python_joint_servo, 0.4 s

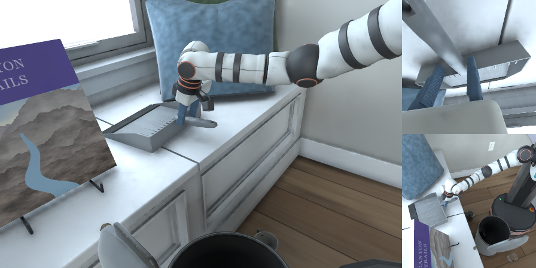R joints 23 50 60 39 -76 20, 422 -586 562, 23 -21 -95, 67 75 0, 55. Torso joints 487. Camera 471 133 925, -13 -86 -50, -98 17 -5
arm.servo_j([0.406, 0.879, 1.048, 0.678, -1.321, 0.345])
arm.gripper.move(0.055)
torso.move(0.487)

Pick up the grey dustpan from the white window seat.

arm.servo_j([0.397, 0.894, 1.073, 0.690, -1.335, 0.358])
torso.move(0.463)
